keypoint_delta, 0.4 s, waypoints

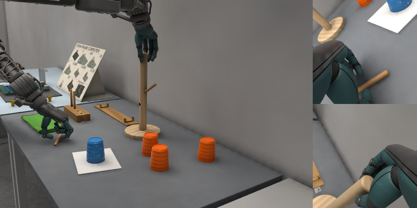R -42 166 1200, 0 100 1, 38 -1 92, 21, tips 15 29 124, 22 67 125, 5 63 124, -12 62 121. L -349 454 1107, 0 100 0, -100 0 -8, 16, tips 17 -25 107, 17 -69 107, 6 -44 74, -10 -40 66. Base. Camera 1262, 1 27 96, 100 -2 0

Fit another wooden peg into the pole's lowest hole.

R500500500506500514494500487t503518494i499486496m500496499r500501500 L500510499505500501496500501t500501500i500500500m500500500r500500500 B500500500
